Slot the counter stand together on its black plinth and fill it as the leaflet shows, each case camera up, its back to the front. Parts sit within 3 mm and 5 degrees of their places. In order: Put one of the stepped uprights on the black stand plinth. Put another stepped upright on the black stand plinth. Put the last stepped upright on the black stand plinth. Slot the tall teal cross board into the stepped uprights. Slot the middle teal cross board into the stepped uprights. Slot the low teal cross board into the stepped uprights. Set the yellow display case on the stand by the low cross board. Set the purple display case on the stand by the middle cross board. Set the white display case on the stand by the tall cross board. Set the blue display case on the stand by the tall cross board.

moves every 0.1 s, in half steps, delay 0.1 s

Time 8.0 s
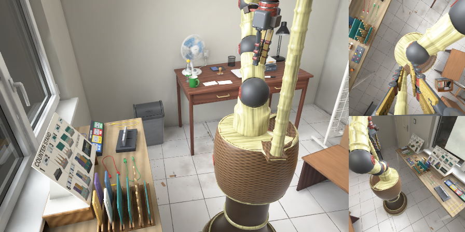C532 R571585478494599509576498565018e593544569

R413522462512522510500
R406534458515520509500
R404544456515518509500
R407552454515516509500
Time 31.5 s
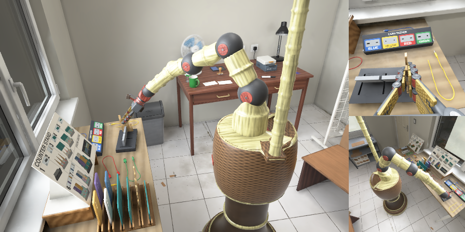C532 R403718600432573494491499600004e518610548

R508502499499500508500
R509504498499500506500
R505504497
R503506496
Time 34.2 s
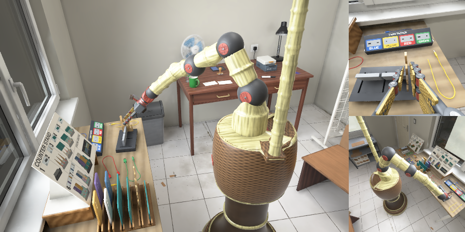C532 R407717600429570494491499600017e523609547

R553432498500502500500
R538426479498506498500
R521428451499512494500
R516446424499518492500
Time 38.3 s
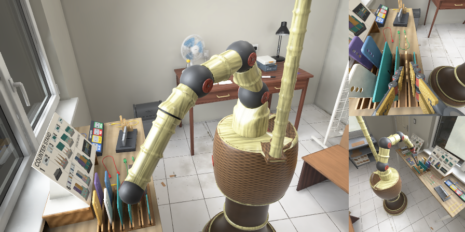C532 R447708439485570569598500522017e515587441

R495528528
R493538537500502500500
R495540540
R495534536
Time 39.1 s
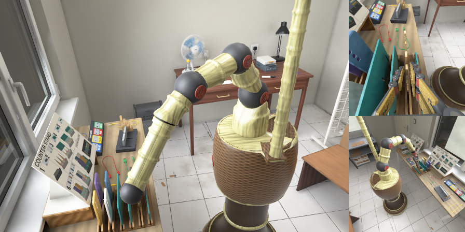C532 R444721450486571569598500521017e510594444

R502498502
Re498516498
R502496502500500500483
R502496502
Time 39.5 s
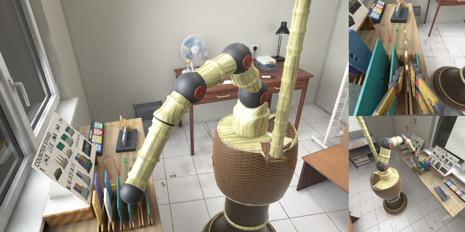C532 R444721450485571569598500521017e511595445

hold
hold
hold
hold
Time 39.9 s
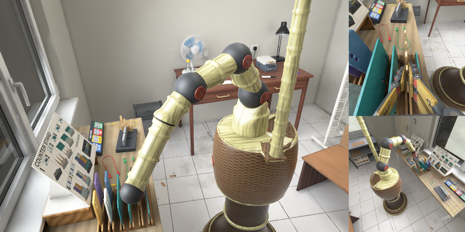C532 R444721450486571569598500521005e510595444

hold
hold
hold
hold
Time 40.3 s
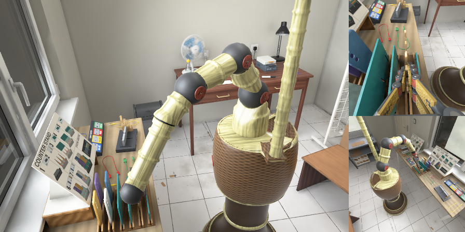C532 R444721450486571569598500521004e511595444

hold
hold
R501496504
R503496507
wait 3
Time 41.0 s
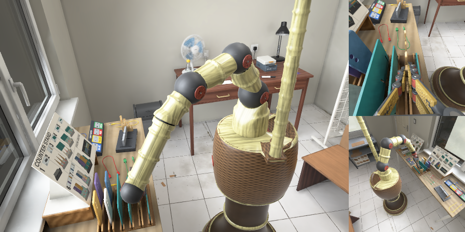C532 R444721450485571569598500521004e511594445

R502470500
R502442502
R502416502
R501406506500500500500
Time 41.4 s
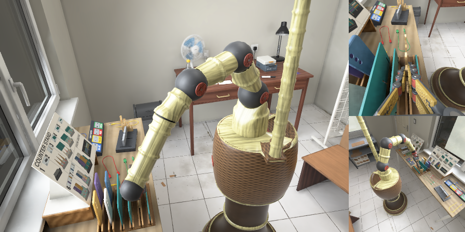C532 R444714450485571569598500521004e513587447

R498398512500498500500e520444522
R494398523500494498500e525446529
R489406541500488498500
R483418560500482498500
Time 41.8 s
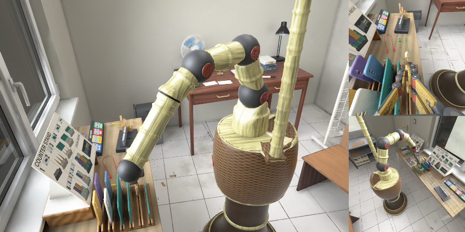C532 R443693454482571568597500525004e520572454

R480438578498476498500
R476456589498472498500
R474478597498470498500
R474496599498468498500
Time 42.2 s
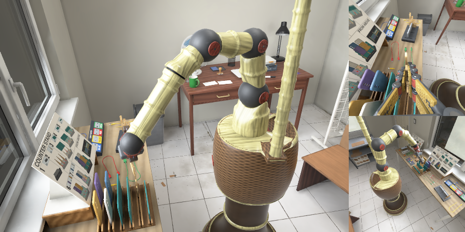C532 R438682471472573563591499542004e526561468

R472506599498468500500
R474510597498468500500
R474512597496468499500
R474514599496468499500
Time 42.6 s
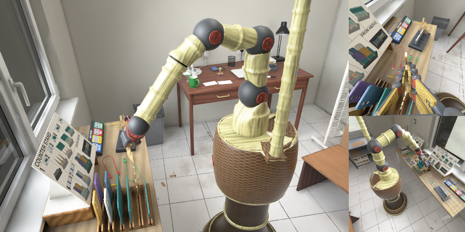C532 R431684492459574553578498562004e529558481

R474512599498468500500
R474514597498468498500
R472514597496468497500
R474514599496468499500
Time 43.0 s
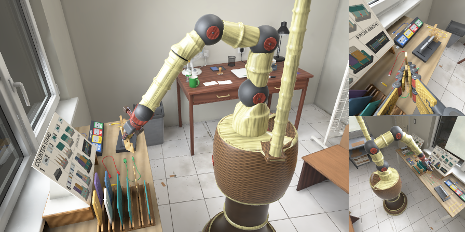C532 R425687512449576541561498579004e530558493

R474512599498468502500
R474512599498468502500
R474512599498468500500
R472512599498468502500
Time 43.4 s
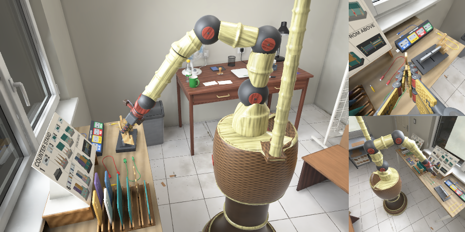C532 R419690533442577527541499591004e530562506

R472514599499468504500
R472512599501468506500
R474512597501468508500
R474512597500468510500e484568564
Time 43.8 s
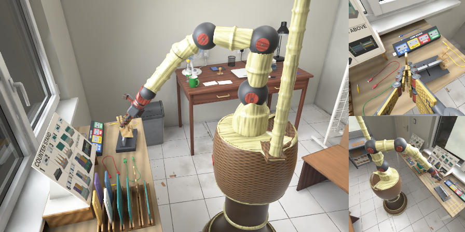C532 R413693554436576512518500598004e530574518

R473516595502470511500
R474522589502472511500
R479522571501478508500
R489522549501486506500
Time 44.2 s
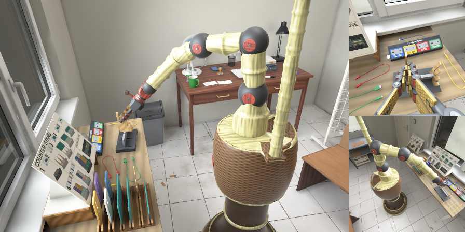C532 R407698574430572497496500600004e525586532

R496516524501492504500
R499512506
R500504500
hold
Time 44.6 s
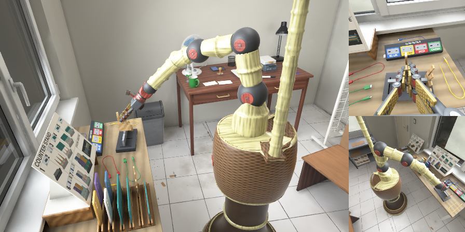C532 R406702579429570493491500600004e524591535

hold
hold
hold
hold
R501496494
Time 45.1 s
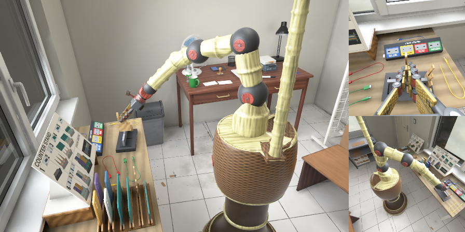C532 R406702579429570494491500600004e524591536

hold
R503496494
hold
hold
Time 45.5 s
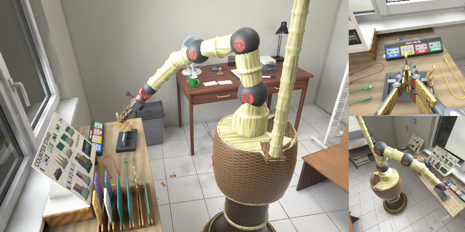C532 R406702579429570494491500600004e524591535

R502512498500500498500
R500530500501500496500
R498540498501500494500
R498540498501500494500
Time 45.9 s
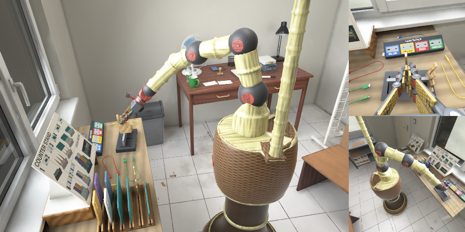C532 R405708579431572494491500600004e521594537

R500534498501500494500
R500528498
R500516498502502498500
R503510496
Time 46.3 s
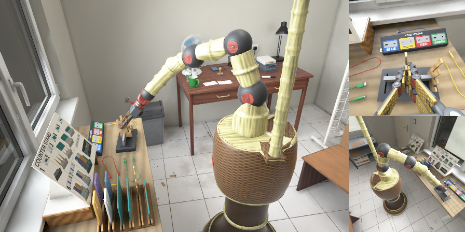C532 R404715579434575494491500600004e518597538

R501500496500500498500
R500498498
hold
hold
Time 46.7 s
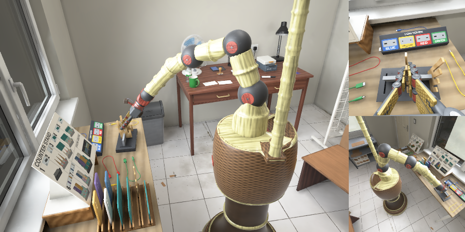C532 R404716579434575494491500600004e517597538

hold
R505498497
R505502497
R502502498
R502502498
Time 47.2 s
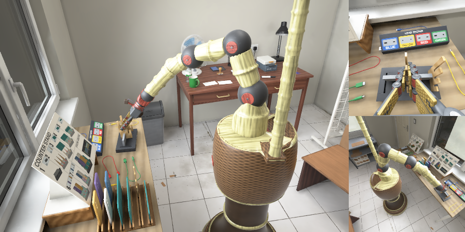C532 R404717579434575494491500600004e517598538

R502502498
R502500498
R500498498
R498496498
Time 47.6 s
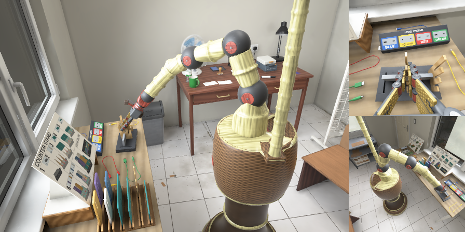C532 R404718579434575494491500600004e517599538

R500498498499500504500
R504498499501500506500
R506500499501500508500
R506500499499500508500
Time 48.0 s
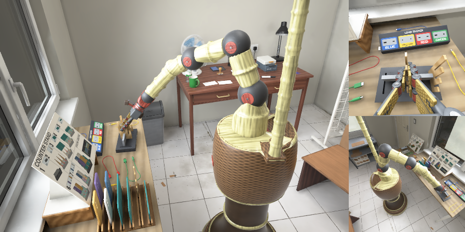C532 R404718579432573494491499600004e519601538

R506502499499500506500
R507504497501500506500
R507506497
R505504497500500502500
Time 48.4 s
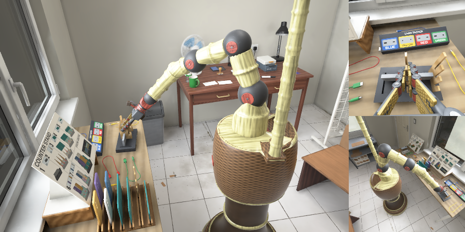C532 R405720579429570494491499600004e521604537

R502502498e489504506
Re488502508
hold
hold
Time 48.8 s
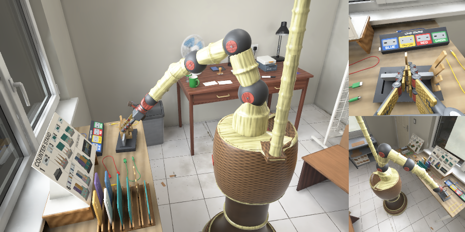C532 R405720579429570493491500600004e520604538

R502496498
hold
hold
hold
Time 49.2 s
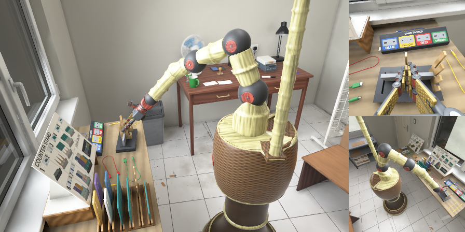C532 R405720579429570493491500600004e520603538

hold
hold
R503490496
R503484496
R501480496
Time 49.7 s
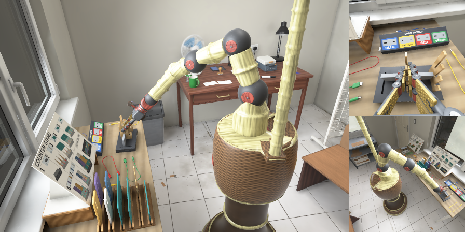C532 R406719579429570494491499600004e521602538

R502482498
R502482498
R502484498
hold
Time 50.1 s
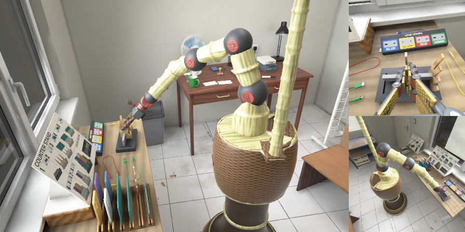C532 R406716579429570494491499600004e521600537

hold
hold
R496496497501500494500
R494496497502500490500
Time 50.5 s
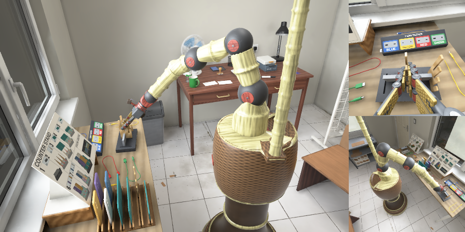C532 R406716579429571494491500600004e520599538

R494496497502500490500
R498498498501500492500
R500496498
hold
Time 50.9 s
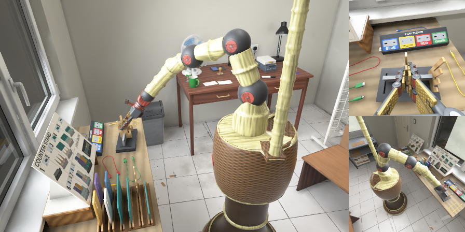C532 R404716579434575494491499600004e517597538

hold
hold
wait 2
R502498498498500500500
R502500498
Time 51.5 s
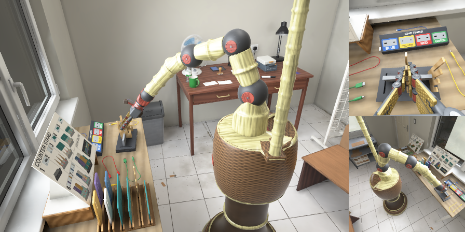C532 R404716579434575494491499600004e517597538

R502500498
R502500498
R503500496
R503502496
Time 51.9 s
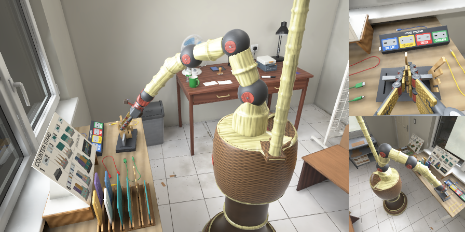C532 R404717579434575494491500600004e516597539

R502502498
R500500498
R498498498500500502500
R500496498499500504500
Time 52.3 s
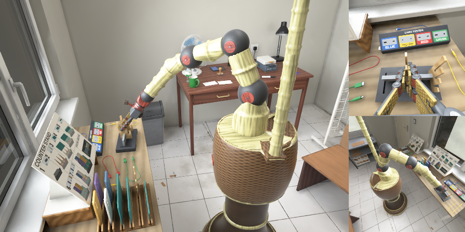C532 R404718579435575494491500600004e516598539

R503498496501500506500
R504500499501500508500
R506500499499500508500
R506502499499500508500
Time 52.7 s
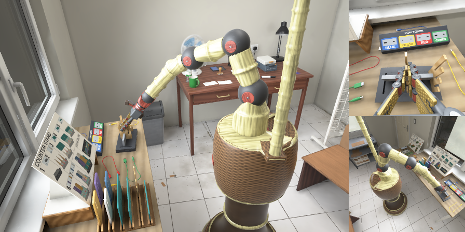C532 R405719579432573494491500600004e518601538

R506504499499500506500
R504506499499500504500
R502504498
R502496498
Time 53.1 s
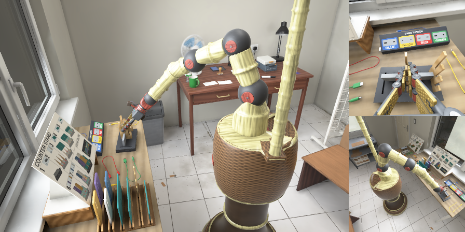C532 R405720579429570493491500600004e520603538

hold
hold
hold
R503496496
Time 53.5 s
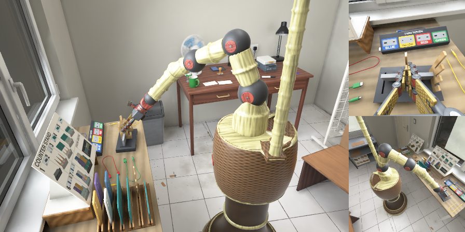C532 R405720579429570493491500600004e520603538

hold
R501496496500500500511
hold
hold
hold
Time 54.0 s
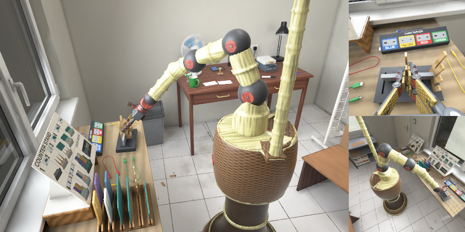C532 R405720579429571493491500600004e520603538

hold
R502496498
hold
hold
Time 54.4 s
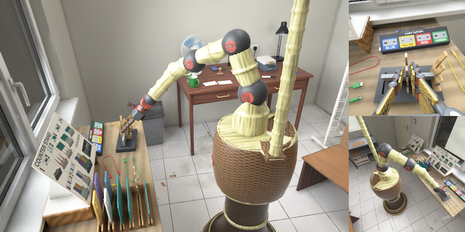C532 R405720579429570493491500600017e520603538

hold
hold
R520476500
R540456501
R554434504
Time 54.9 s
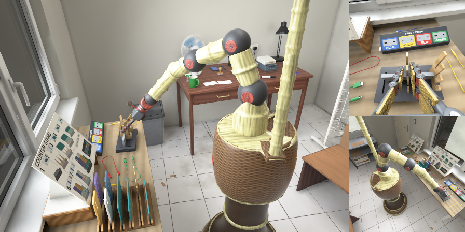C532 R408717579429570493491500600017e523599537

R555428498500502500500
R539424477501508496500
R524430447499516492500
R516448422498524487500
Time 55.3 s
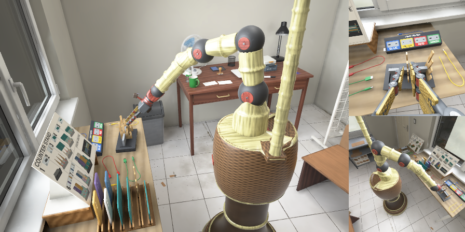C532 R417703576430571497495500600017e532584530

R522474404499532486500
R523490396499534486500
R525494397500534488500
R525498397500536490500
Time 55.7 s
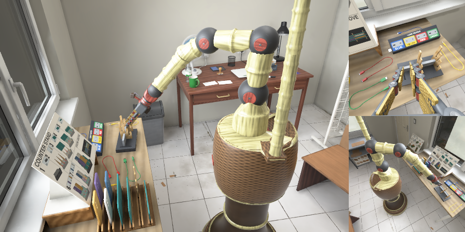C532 R421698557437577511518501598017e534572516

R525498395501536494500
R525498395501536496500
R527498395502536498500
R525498397504536501500
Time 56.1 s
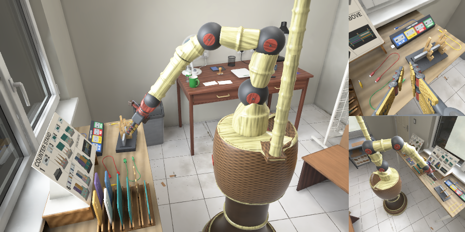C532 R426698535445579527544499590017e534567502

R525498397504534501500
R525496399504534503500
R525498399504536503500
R525498399504536503500
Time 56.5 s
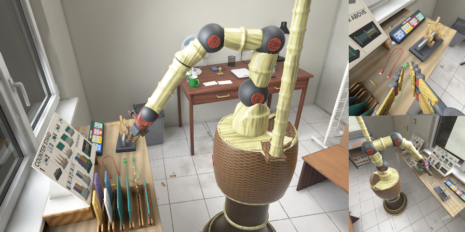C532 R431698512452577543566498575017e532567489

R523498398504536503500
R523498398504536503500
R525500399504536503500
R525502399504536503500
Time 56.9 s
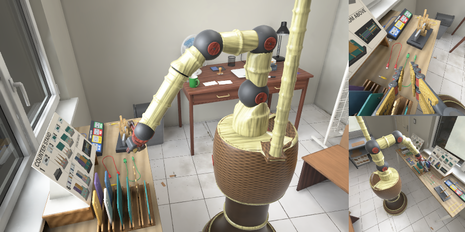C532 R435698490464574556583498556017e527571475

R524506401504536503500
R524514403503534505500
R523522409503532505500
R517530428504526503500
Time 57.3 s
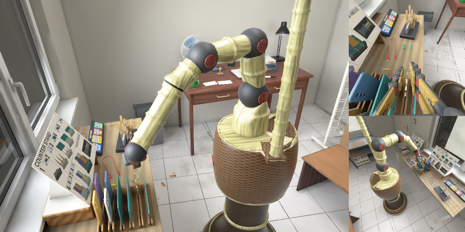C532 R440700468477571566595500533017e520579460

R511534453502518500500
R508528479500510500500
R505518495
hold
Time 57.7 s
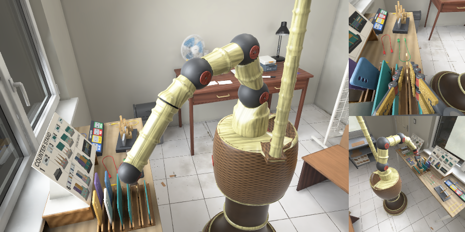C532 R442707459485570570598500521017e516587454

hold
hold
hold
hold
